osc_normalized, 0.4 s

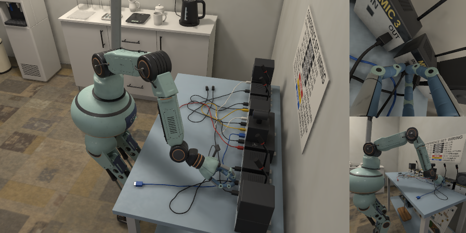R 622 -316 52, 90 -1 -43, 19 -89 42, 5, tips 0 -14 144, 3 1 141, -11 9 145. Base. Camera 596 -1158 1027, -20 76 -62, 97 25 0

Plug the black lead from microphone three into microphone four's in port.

[0.047, -0.001, -0.004, 0.000, 0.000, 0.000, 0.75, 0.000, 0.000, 0.000, 0.000, 0.000, 0.000, 0.000, 0.000, 0.000, 0.000, 0.000, 0.000]
